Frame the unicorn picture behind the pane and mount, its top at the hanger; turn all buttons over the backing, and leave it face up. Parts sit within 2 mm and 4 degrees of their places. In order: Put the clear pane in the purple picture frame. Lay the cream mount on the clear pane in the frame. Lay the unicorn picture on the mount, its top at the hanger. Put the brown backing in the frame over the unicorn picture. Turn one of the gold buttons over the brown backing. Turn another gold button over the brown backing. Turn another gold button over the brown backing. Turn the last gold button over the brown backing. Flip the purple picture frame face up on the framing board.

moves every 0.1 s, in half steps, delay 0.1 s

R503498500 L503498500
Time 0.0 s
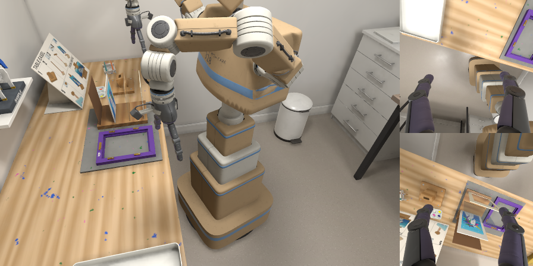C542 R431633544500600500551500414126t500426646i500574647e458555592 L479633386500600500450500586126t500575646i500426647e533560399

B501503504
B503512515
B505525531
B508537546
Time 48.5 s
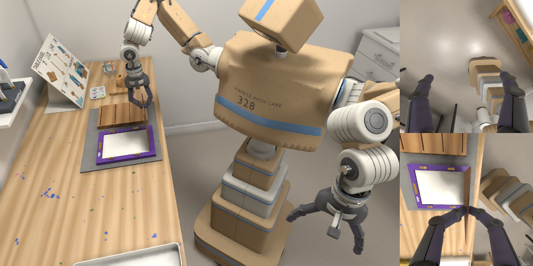C542 R444661466506600501598494521000t500494645i500508646e460569513 L572644321500600500414500552126t500575646i500426647e614571357

R454504492507500475500t500500499i500500499
R445506489506500481500t500498500i500501500
R441506487501502492500t500493500i500506500
R436514487498502501500t500486500i500513500
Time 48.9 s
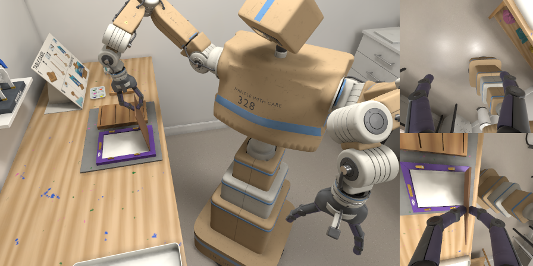C542 R435662464521598505595478521002t500492645i500510646e454570502 L572644321500600500414500552126t500575646i500426647e614571357

R436524487495500506500t500492500i500507500
R433538487495500506500t500491500i500508500
R433546487494502505500t500494500i500506500
R436552487491502502500t500493500i500506500
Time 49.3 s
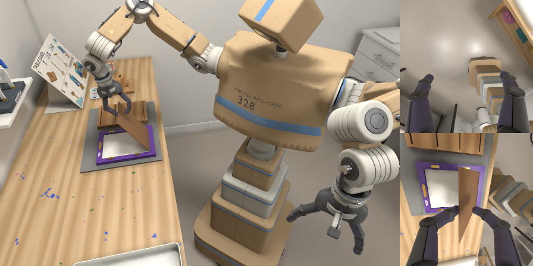C542 R421667461520598503596479521022t500481646i500519646e448575493 L572644321500600500414500552126t500575646i500426647e614571357

R442558488490502500500t500494500i500506500
R450564492490502500500i500505500
R457568492490500500500t500495500i500506500
R466568495488500501500
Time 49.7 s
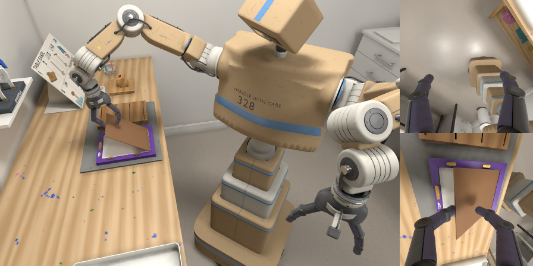C542 R408680459522598497596479521037t500472646i500526646e442585486 L572644321500600500414500552126t500575646i500426647e614571357

R478566497488502501500t500494500i500506500
R487562499491502502500t500495500
R496554501493502500500t500493500i500505500
R503540500493502500500t500494500
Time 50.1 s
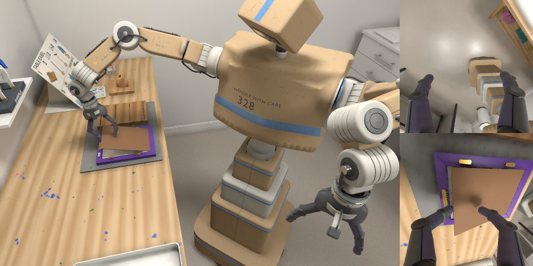C542 R402694458522597491595480522050t500466646i500532646e437597484 L572644321500600500414500552126t500575646i500426647e614571357

R504530502
R497514500497500502500
R490502497498500504500t500501500
R490490497499502506500t500503500
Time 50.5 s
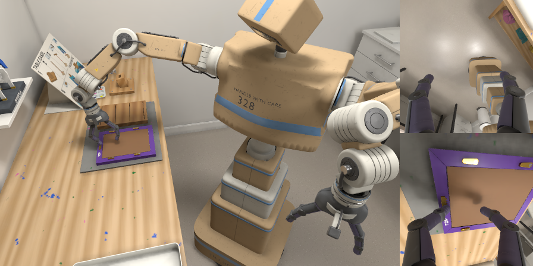C542 R401701458522597488596481522058t500460646i500535646e436602484 L572644321500600500414500552126t500575646i500426647e614571357

R493484498499502506500
R497484500
hold
hold
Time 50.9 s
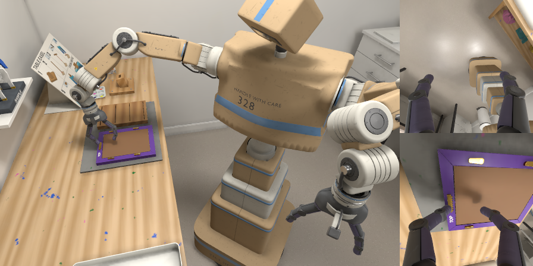C542 R399700457519597487596484521056t500463646i500535646e436601485 L572644321500600500414500552126t500575646i500426647e614571357

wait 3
R504496502
hold
hold
Rt500499501i500503501
Rt500489503i500512503
Rt500479503i500525503
Rt500469500i500532500
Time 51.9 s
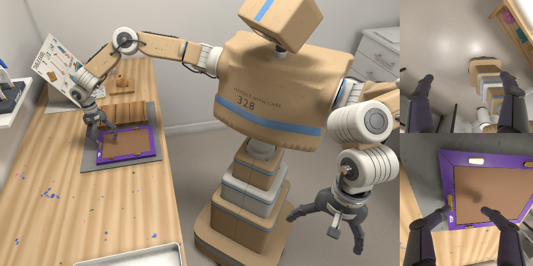C542 R399700457519597487596484521061t500460647i500538647e436601485 L572644321500600500414500552126t500575646i500426647e614571357

Rt500474498i500528497
Rt500485498i500517497
Rt500491498
hold
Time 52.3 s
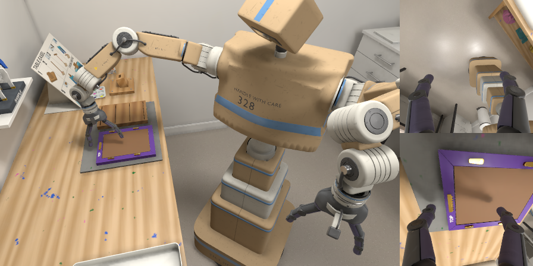C542 R399700457519597487596484521126t500429647i500571647e436601485 L572644321500600500414500552126t500575646i500426647e614571357

Rt500497499
R505498496498492501500t500512500i500488500
R508498491500480503500t500513500
R513502481499456508500t500512500i500489500
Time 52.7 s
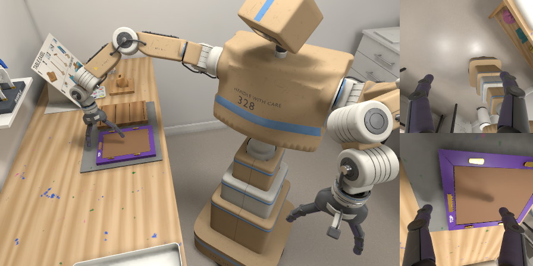C542 R399700457519597487596484523126t500427646i500572647e436601484 L572644321500600500414500552126t500575646i500426647e614571357

R518504467498428514500t500508499i500490499
R524508455497406517500t500506500i500489500
R525510449497392517500t500505500i500489500
R528512447496384518500t500506500i500488500
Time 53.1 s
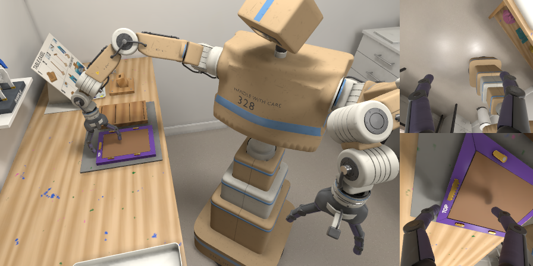C542 R402702450516599494576491564098t500441646i500556647e437598476 L572644321500600500414500552126t500575646i500426647e614571357

R528512447495384521500t500507500i500489497e517486443
R526510454496398518500t500508500i500489493e511494467
R522506462496416515500t500508500i500488487e503504483
R515504477497442510500t500508498i500488486e500506493
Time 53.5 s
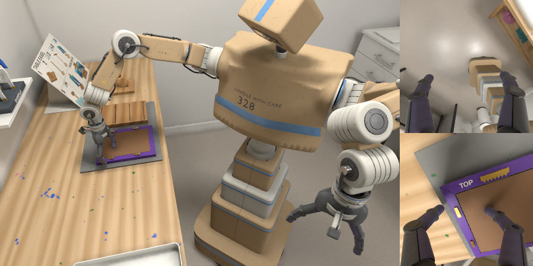C542 R407705440505600501508499600076t500449646i500542644e440595465 L572644321500600500414500552126t500575646i500426647e614571357

R511500487499468506500t500508495i500489490e499506498
R505498496500488503500t500508491i500490495
Rt500509489i500491499
Rt500511489i500488500
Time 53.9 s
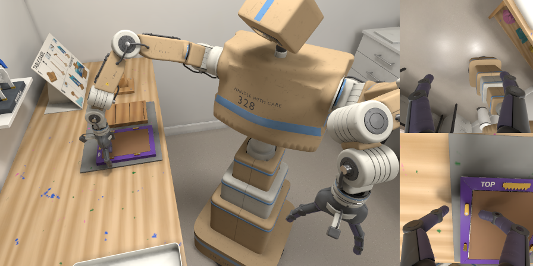C542 R408706436500600500479500598052t500460642i500528631e440595465 L572644321500600500414500552126t500575646i500426647e614571357

Rt500509492i500495500
Rt500507496i500495500
Rt500505499i500497500
Rt500505500
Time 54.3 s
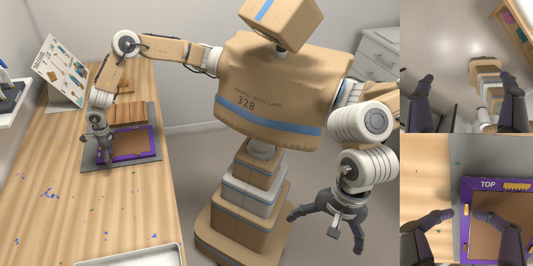C542 R408706436500600500479500598032t500471630i500519631e440595466 L572644321500600500414500552126t500575646i500426647e614571357

Rt500507500
Rt500507500i500499500
hold
Rt500504500
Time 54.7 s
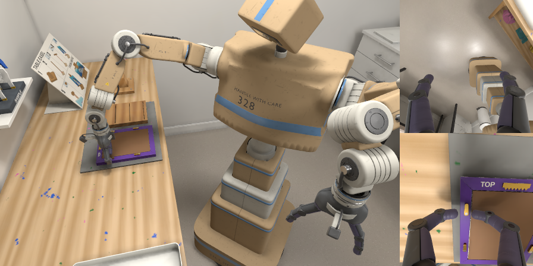C542 R408706436500600500480500598022t500478631i500517631e440595466 L572644321500600500414500552126t500575646i500426647e614571357

Rt500499499i500499499
R503498500t500502498i500494497
R503504500t500501499i500497499
R504508502t500504498i500494497
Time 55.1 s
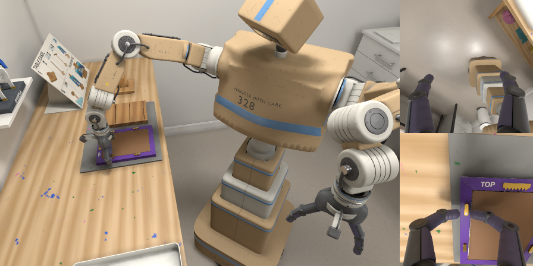C542 R408706436500600500480500598016t500481629i500514629e440596465 L572644321500600500414500552126t500575646i500426647e614571357

R502510503t500502501i500503502
R502508503t500504501i500497502
Rt500503501
R503498500t500504501i500496501
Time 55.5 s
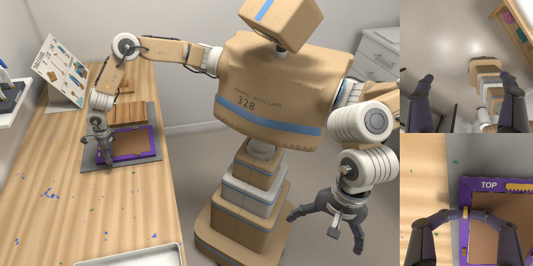C542 R408709437500600500480500598011t500485630i500513631e440597465 L572644321500600500414500552126t500575646i500426647e614571357

Rt500504501i500500499
Rt500502500i500501499
Rt500502498i500493496
R501498502500504500500i500494497
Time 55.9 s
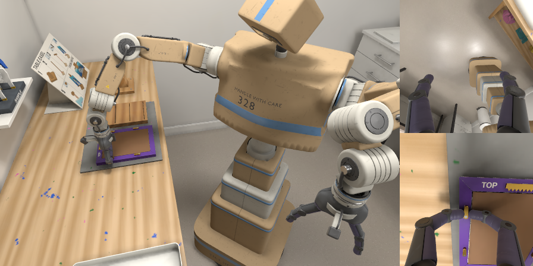C542 R408709436500600500480500598007t500489630i500512630e440597465 L572644321500600500414500552126t500575646i500426647e614571357

R502498503500514500500i500494498
R502498503500534500500
R504498505500558500500t500502499
R503498508500578500500t500503499
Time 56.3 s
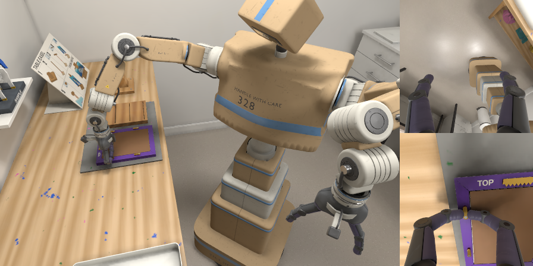C542 R408709437500600500496500600005t500488629i500509629e439598466 L572644321500600500414500552126t500575646i500426647e614571357

R503498508500590500500i500495498
R506498508500598500500t500504498i500494497
R506500508500598500500
R506500508500598500500t500505497i500492496
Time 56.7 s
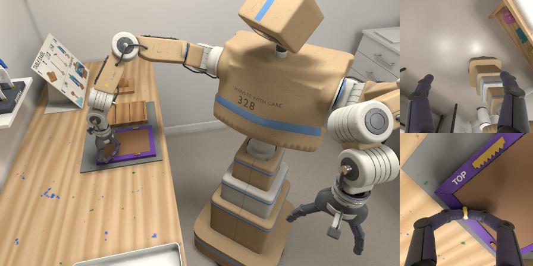C542 R409709438500600500556500583005t500488629i500509630e438600470 L572644321500600500414500552126t500575646i500426647e614571357

R506498505500600500500
R506498505500596500500t500506497i500490495
R508498504500586500500
R508498504500570500500t500507497i500489494
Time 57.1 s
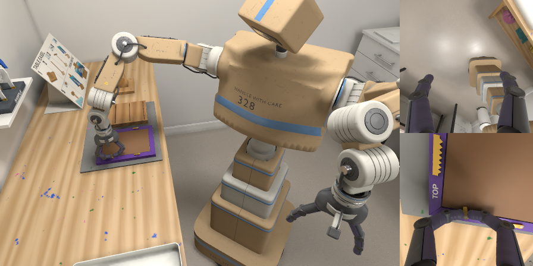C542 R410709439500600500596500529004t500488629i500509630e436602474 L572644321500600500414500552126t500575646i500426647e614571357

R507500502500550500500t500508496i500488493
R504500502500528500500t500504498i500494497
R504498502t500499500i500499500
R504500502500502500500t500497500i500502500
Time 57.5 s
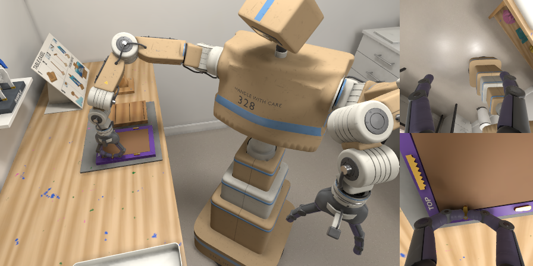C542 R410709439500600499600500498004t500488629i500509630e436604476 L572644321500600500414500552126t500575646i500426647e614571357

Rt500495500i500505500
hold
hold
Rt500498501
